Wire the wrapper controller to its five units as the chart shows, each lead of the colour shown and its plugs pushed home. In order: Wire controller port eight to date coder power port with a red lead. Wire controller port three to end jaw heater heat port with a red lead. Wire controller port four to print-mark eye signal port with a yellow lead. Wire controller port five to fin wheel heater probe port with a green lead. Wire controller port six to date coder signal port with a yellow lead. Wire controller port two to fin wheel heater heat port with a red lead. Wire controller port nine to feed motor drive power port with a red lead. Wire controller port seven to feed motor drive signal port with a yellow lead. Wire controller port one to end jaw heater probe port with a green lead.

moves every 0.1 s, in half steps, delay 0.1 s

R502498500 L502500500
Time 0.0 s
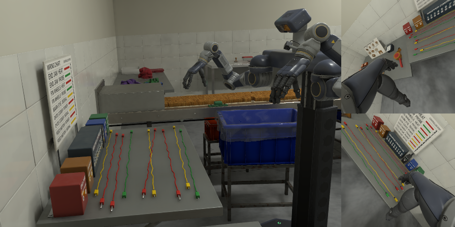C515 R533579700500600500410500456096t515488623i521606624m504606625r487607622l472604602e594583752 L598562523500600500590500544096t515512623i521394624m504394625r488393622l472396602e683557515

R502494500 L502494500
R502482500e500482500 L502482500e500482500
R502466500e500466500 L504466502e500466500
R504454502e498456500 L504454502e498456500
R504450502e496454500 L504448500e496454500
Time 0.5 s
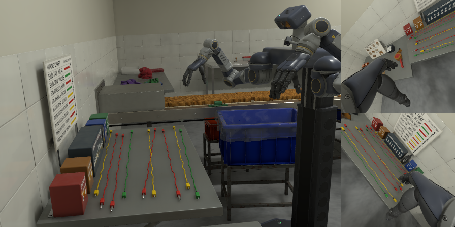C515 R533574700500600500410500456096t515488623i521606624m504606625r487607622l472604602e594578752 L598557523500600500590500544096t515512623i521394624m504394625r488393622l472396602e682552515

R502452500e496456500 L502452500e496456500
R502458500e498460500 L502460500e498460500
R502464500e500462500 L502464500e500462500
R502464500e500464500 L502464500e500464500
R504466500e500468500 L502466500e500466500
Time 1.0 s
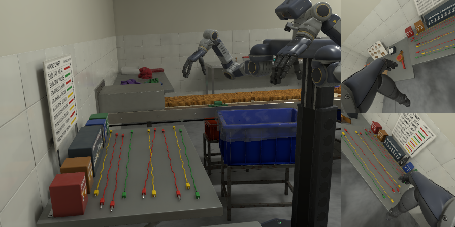C515 R533562700500600500410500456096t515488623i521606624m504606625r487607622l472604602e593566752 L598545523500600500590500544096t515512623i521394624m504394625r488393622l472396602e682541516

R504478500e504476500 L502478500e502474498
R502492502
hold
hold
hold
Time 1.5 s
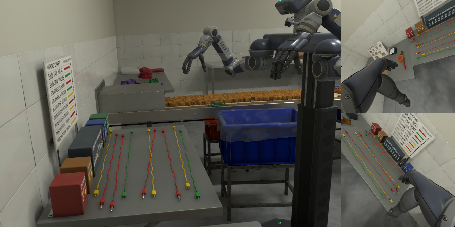C515 R533558700500600500410500456096t515488623i521606624m504606625r487607622l472604602e594561752 L598541523500600500590500544096t515512623i521394624m504394625r488393622l472396602e683535515

hold
Le492510495
Le473526490
Le459538487
Le455538489
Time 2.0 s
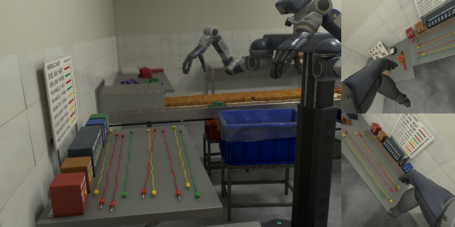C515 R533558700500600500410500456096t515488623i521606624m504606625r487607622l472604602e594561752 L598541523500600500590500543096t515512623i521394624m504394625r488393622l472396602e680538514

hold
hold
hold
hold
B504500498
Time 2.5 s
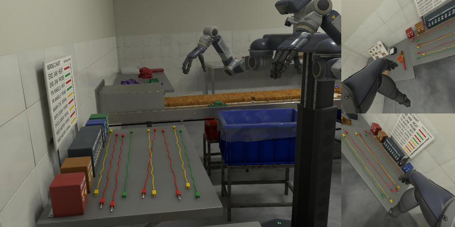C515 R533558700500600500410500456096t515488623i521606624m504606625r487607622l472604602e594561752 L598541523500600500590500544096t515512623i521394624m504394625r488393622l472396602e674543513

B512499493
B520497488
B528496484
B535496480
B541495476
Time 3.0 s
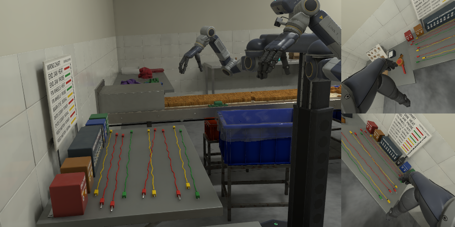C515 R527558702500600500408500460096t515488623i521606624m504606625r487607622l472604602e590561751 L584541522500600500592500540096t515512623i521394624m504394625r488393622l472396602e662543510

L500500500 B546493473
B551493471
B555493468
B557492467
R500500500 B557491467
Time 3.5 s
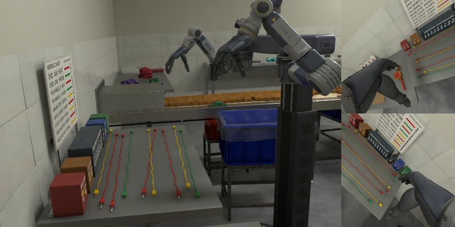C515 R507558709500600500404500471096t515488623i521606624m504606625r487607622l472604602e576561750 L543541523500600500596500529096t515512623i521394624m504394625r488393622l472396602e622543503

B557491467
B556492467
B554493468
B550493471
B546494474
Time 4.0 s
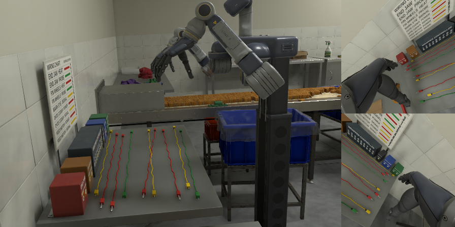C515 R486558719500600500401500483096t515488623i521606624m504606625r487607622l472604602e560561751 L499541531500600500599500517096t515512623i521394624m504394625r488393622l472396602e574543500

B540495477
B534496480
B526497484
B518498489
B510498494
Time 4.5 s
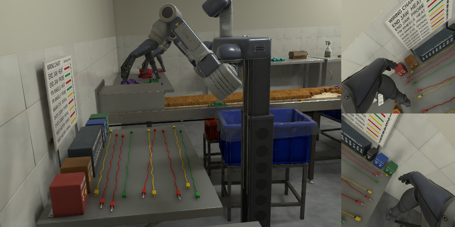C515 R473558727501600500400501491096t515488623i521606624m504606625r487607622l472604602e550561753 L472541538501600500600499509096t515512623i521394624m504394625r488393622l472396602e542543502

hold
hold
hold
hold
hold
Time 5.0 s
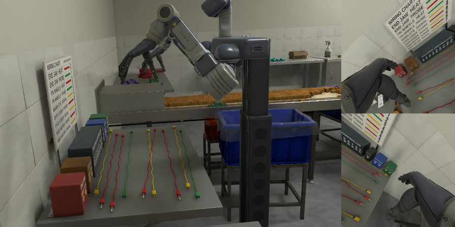C515 R474558727500600500400500491096t515488623i521606624m504606625r487607622l472604602e548561754 L471541539500600500600500509096t515512623i521394624m504394625r488393622l472396602e538543502

hold
hold
hold
hold
hold
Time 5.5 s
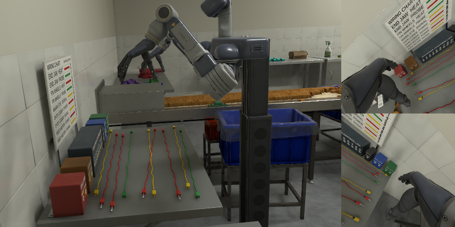C515 R473558727500600500400500491096t515488623i521606624m504606625r487607622l472604602e548561754 L470541539500600500600500509096t515512623i521394624m504394625r488393622l472396602e538543502

E506503
E526514
E554530
E576541
E578542
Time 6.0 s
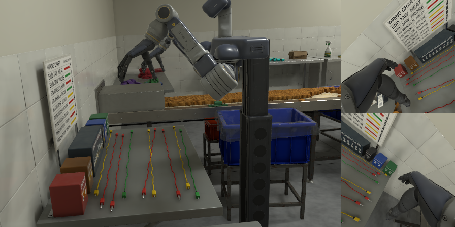C515 R473558727500600500400500491096t515488623i521606624m504606625r487607622l472604602e548561754 L470541539500600500600500509096t515512623i521394624m504394625r488393622l472396602e538543502

E558531
hold
hold
hold
hold
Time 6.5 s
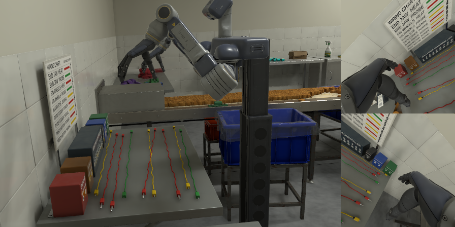C515 R473558727500600500400500491096t515488623i521606624m504606625r487607622l472604602e548561754 L470541539500600500600500509096t515512623i521394624m504394625r488393622l472396602e538543502

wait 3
Lm500503500
Li498500500m500520498r500513502l500503502
Li496500500m500547483r500546492l502524507
Li495500500m502555459r502561468l506556494
Lm502537455r503548450l507560465
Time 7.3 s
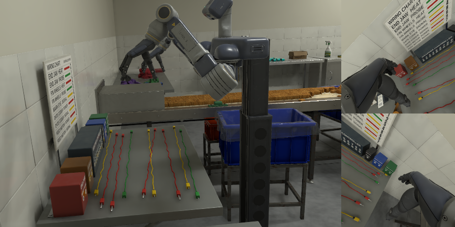C515 R473558727500600500400500491096t515488623i521606624m504606625r487607622l472604602e548561754 L470541539500600500600500509084t515512623i518395624m504432615r487428619l473413609e538543502

Li498500500m502514469r502519456l504536454
Lr501503477l501507468
Ll500499487
Lm500500499r500500498
Rm500497500 Lm500500499r500500498l501500498
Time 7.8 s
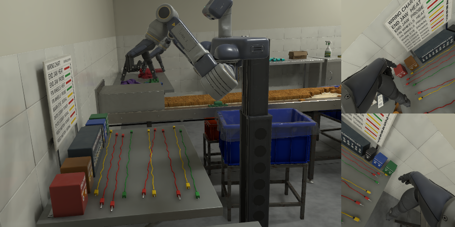C515 R473558727500600500400500491096t515488623i521606624m504606625r487607622l472604602e548561754 L470541539500600500600500509072t515512623i515395624m506457575r490460568l478461562e538543502

Ri498500500m500480498r500487501l500497502 Lr500500499l501500498
Ri496500500m501453483r500460494l502476507
Ri495500500m502445459r502440468l506444494 Ll500500499
Rm502463455r503451451l507440465
Ri498500500m501486469r503478455l504464454
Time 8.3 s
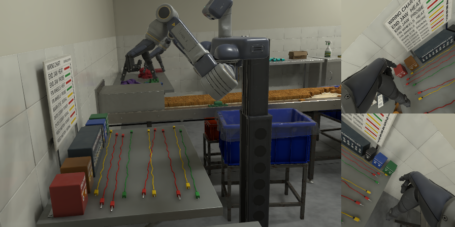C515 R473558727500600500400500491074t515488623i517605624m505550595r488551602l476559604e548561754 L470541539500600500600500509072t515512623i515394624m506457574r490460566l479461560e538543502

Rl501493468
Rm500499496l500501487
Rr500500497
Rl501500497 L500500500
L496500500500502504500
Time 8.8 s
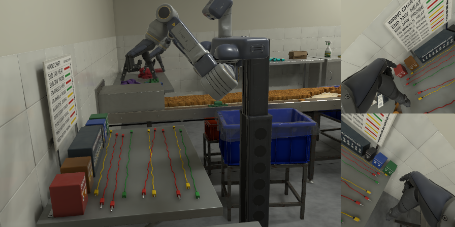C515 R473558727500600500400500491072t515488623i515606624m506543574r490540567l479538561e548561754 L470541539500600500600500509072t515512623i515394624m506457574r490460566l479461560e538543502

L486498497499504508500e486518503
L476498496499506512500e476530504
L466500495496506518500e469542509
L461500492496506522500e465554513
L455502492496506524500e460562518
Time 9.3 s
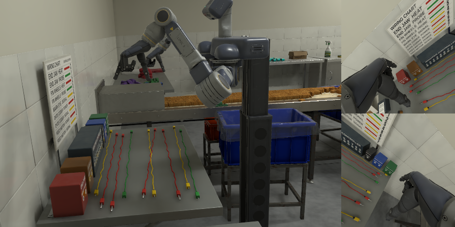C515 R473558727500600500400500491071t515488623i515606624m506543574r490540566l479539560e548561754 L463541538489599498599511504072t515512623i515394624m506457574r490460566l479461560e533549503

L449506487494506526500e453572528
L445510483494502526500e453578536
L444520479492498525500e454584546
L446530475490496523500e459588555
L450542473488492519500e464590565
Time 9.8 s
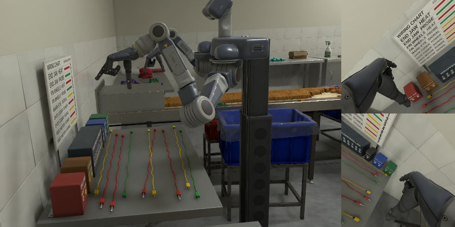C515 R473558727500600500400500491071t515488623i515606624m506543574r490540566l479539560e548561754 L446544533466594493594534500072t515512623i515394624m506457574r490460566l479461560e521569512

L457556470487490513500e471590574
L465572467483486507500e481590581
L475586466480484500500e490586583
L489596469476484494500e502580587
L501604470473482488500e512572585
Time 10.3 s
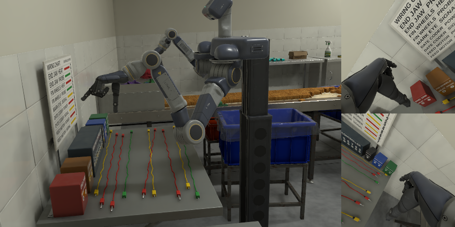C515 R473558727500600500400500491071t515488623i515606624m506543574r490540566l479539560e548561754 L435564523462589475591540505072t515512623i515394624m506457574r490460566l479461560e514594533

L514606473472484481500e523564582
L526604476470486475500e529556575
L534598479470488473500e534546567
L540590482470492471500e537540560
L544576484472494471500e538532552
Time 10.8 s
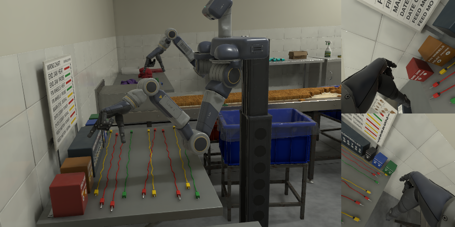C515 R473558728500600500400500491071t515488623i515606624m506543574r490540566l479539560e548561754 L442592516485584448597522508072t515512623i515394624m506457574r490460566l479461560e521611554

L543564486474494474500e536524541
L539550489478496478500e533518533
L533536491484498482500e526514524
L525524494489500487500e517508516
L514514495493500491500
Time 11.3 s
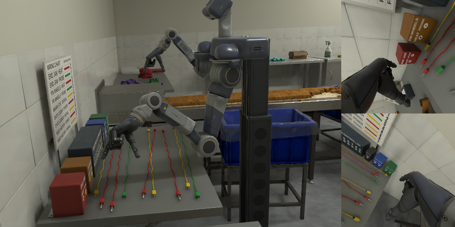C515 R473558728500600500400500491071t515488623i515606624m506543574r490540566l479539560e548561754 L453606512505572431600502509072t515512623i515394624m506457574r490460566l479461560e531618565

hold
hold
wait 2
L504500498
hold
L504498498
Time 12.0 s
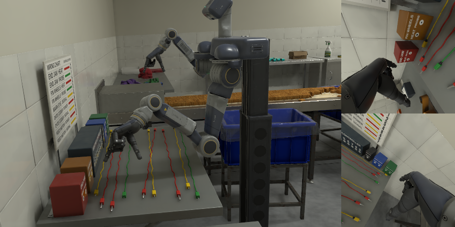C515 R473558728500600500400500491071t515488623i515606624m506543574r490540566l479539560e548561754 L454608512506571430600500509072t515512623i515394624m506457574r490460566l479461560e533618566

hold
hold
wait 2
R496498498502500502500
R488500497502500504500e484510499
R478502496503498508500e472520495
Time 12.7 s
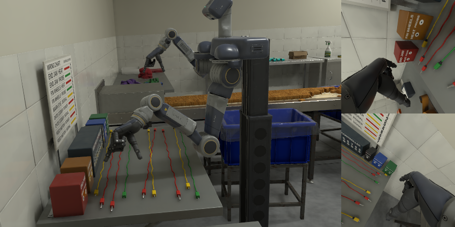C515 R472558728500600500400500491071t515488623i515606624m506543574r490540566l479539560e548561754 L454607512506571430600500509072t515512623i515394624m506457574r490460566l479461560e533618566

R466502495505498510500e461528492
R457502492505498512500e449534487
R451504490507498517500e443540481
R443506485507500517500e438548476
R439508482506502519500e431554466
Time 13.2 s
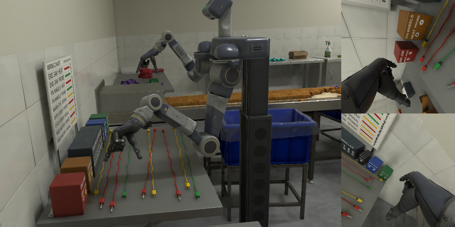C515 R461559726489599504401490489071t515488623i515606624m506543574r490540566l479539560e536570751 L454607512506571430600500509072t515512623i515394624m506457574r490460566l479461560e533618566

R436514478506502519500e430558455
R434518474507504517500e431560446
R436524470507506515500e432562436
R441532465507506513500e439564424
R445540461509508511500e447564415
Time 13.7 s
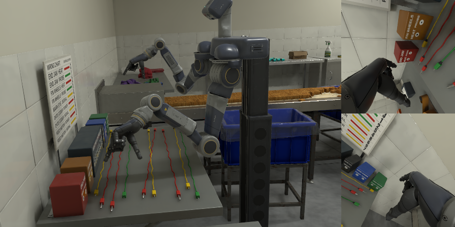C515 R442564721474596510404475491071t515488623i515606624m506543574r490540566l479539560e517585738 L454607512506571430600500509072t515512623i515394624m506457574r490460566l479461560e533618566

R451548459511510507500e458562408
R461554460512510503500e470560405
R471560461516508499500e483556404
R481564464518508496500e496550407
R491566467523508492500e506544412
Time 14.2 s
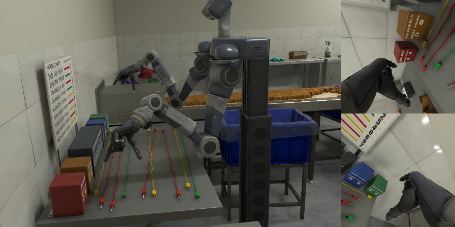C515 R429576711471594520404471496071t515488623i515606624m506543574r490540566l479539560e507602713 L454607512506571430600500509072t515512623i515394624m506457574r490460566l479461560e533618566

R499566470527506490500e516540417
R508566473527504486500e523536426
R514560477529504487500e528530436
R520554482531502487500e533524447
R523546486529500487500e534520455
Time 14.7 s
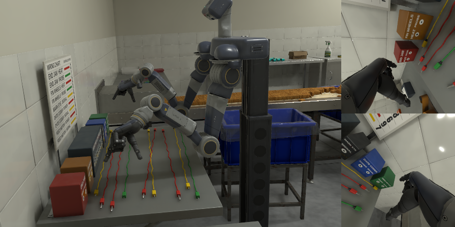C515 R429596703483587545402483495071t515488623i515606624m506543574r490540566l479539560e512613691 L454607511506571430600500509072t515512623i515394624m506457574r490460566l479461560e533618566

R523540488527500486500e531516465
R521532490525500488500e527514472
R519524494521498490500e524510478
R516518495517498491500e519508486
R512510497512498495500e513504491
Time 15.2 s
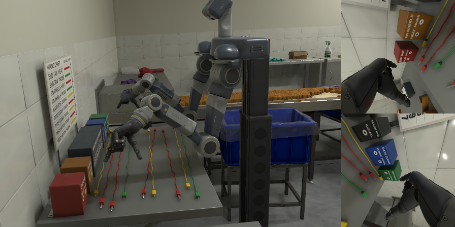C515 R435606701492575566400497492071t515488623i515606624m506543574r490540566l479539560e521618681 L454607511506571430600500509072t515512623i515394624m506457574r490460566l479461560e533618566

R508506499506500497500
L502498500
R502500500500500500500
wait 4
R504498502
hold
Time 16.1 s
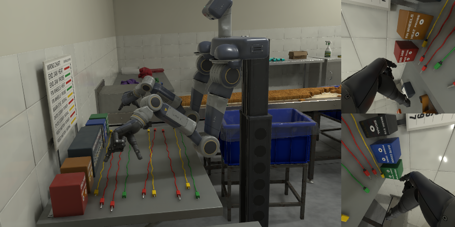C515 R436608700494571570400500491071t515488623i515606624m506543574r490540566l479539560e523619680 L454607511506571430600500509072t515512623i515394624m506457574r490460566l479461560e533618566

R504498500
hold
hold
hold
R484520499t500508502i500492502 L486520499t500492502i500508502
R466544497t500512502i500489502 L466544497t500488502i500511502
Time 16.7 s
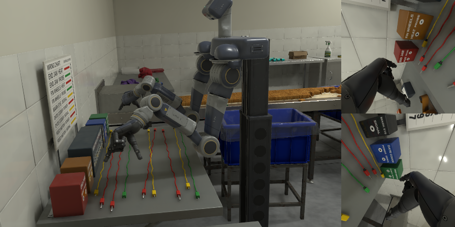C515 R436608700494571570400500491071t515488623i515605624m506543574r490540566l479539560e523619680 L454608511506571430600500509071t515512623i515395624m506457574r490460566l479461560e533618566

R450564495t500512501i500488501 L450564495t500488501i500512501
R440576495t500510500i500489500 L442576495t500490500i500511500
R438578494t500509499i500490499 L440578495t500491499i500510499
R442572493502498502500t500510500i500489500 L444574493t500490500i500511500
R456556494t500511500i500488500 L458556496t500489500i500512500
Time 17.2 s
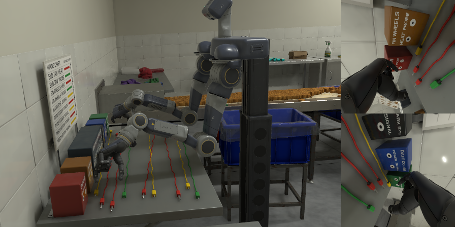C515 R421627699495571571400501492043t515506624i515585625m506543574r490540566l479539560e521618680 L438627510507571430600499509043t515494624i515415625m506457574r490460566l479461560e531618566

R470536495t500511500i500488500 L474536498500500502500t500489500i500512500
R486518499t500509500i500488500 L488518499t500491500i500512500
R496508500t500509500i500490500 L496508500t500491500i500510500
R500502500t500509500i500495500 L500502500t500491500i500505500
Rt500502499i500495499 Lt500498499i500504499
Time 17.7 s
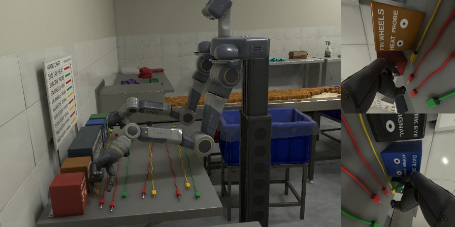C515 R415635698494570571400500491019t515521625i516568626m506543574r490540566l479539560e518617680 L433635509507571430600500510019t515479625i515432626m506457574r490460566l479461560e528617566

Rt501516496i502481495m500500498r500500498l500500498 Lt501484496i502519495m500500498r500499498l500499498
Rt500502500i500499500m500501500r499500500l500500499 Lt500498500i500501500m500499500r500499500l500499500
Rt501516496i502488496m500500499r500500499l500500499 Lt501484496i502512496m500500499r500500499l500500499
R502502500t499497501i498509502m500500501r500500501l500500501 L502502500t499503501i498491502m500500501r500500501l500501501
R502520500498500500500 L502520502
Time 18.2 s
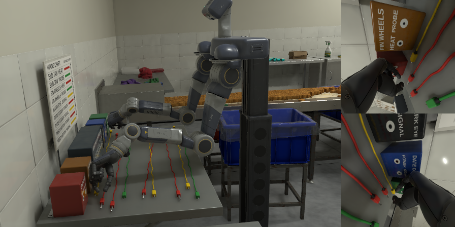C515 R415635698494570571400500491000t516535622i517555623m506543573r490540565l479539559e518617680 L433635509507571430600500509000t516465622i517445623m506456573r490460565l478461559e528616566

R500538500498498500500t499492502 L502536504498498500500t499508502r500500501
R502538500 L502538502i500497501
R502530500 L502530502500500500500
R502518500i500501500 L502518500
R502508500 L502510500
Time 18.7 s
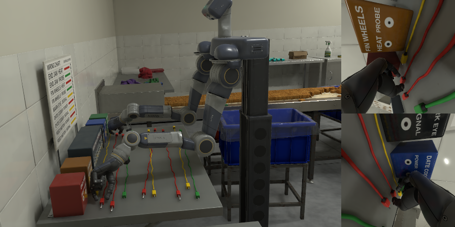C515 R414644698493571570400500490011t515528624i515565625m506543574r490540566l479539560e519617680 L433644509507570429599500510011t515472624i515435626m506456574r490460566l478461560e529617566

hold
R502500500
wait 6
Rt500504500i500496500 L502498502t500496500i500505500
hold
Rt500504500i500496500 Lt500496501i500506500
